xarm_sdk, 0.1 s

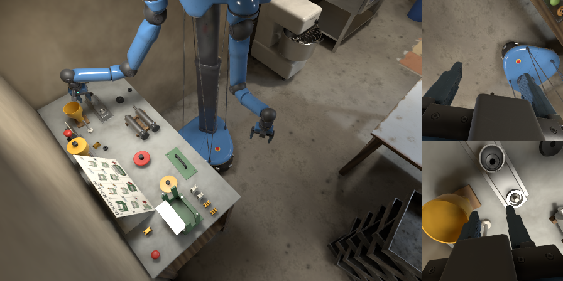R 366 -660 189, -10 -6 -99, -55 84 0, 43. L 351 441 174, 0 0 -100, 0 -100 0, 94. Base. Camera 1135 342 1380, -50 -12 -86, -26 97 1
right.set_servo_cartesian([366.3, -660.0, 188.7, 179.9, -6.8, -146.7])
right.set_gripper_position(390)
left.set_servo_cartesian([351.3, 440.9, 174.4, -179.9, 0.0, 0.0])
left.set_gripper_position(850)
base.move(0.0, 0.0, 0.0)

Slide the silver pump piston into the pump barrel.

right.set_servo_cartesian([402.4, -647.3, 186.3, 179.9, -9.0, -120.7])
right.set_gripper_position(326)
left.set_servo_cartesian([350.9, 440.9, 174.5, -180.0, 0.0, 0.0])
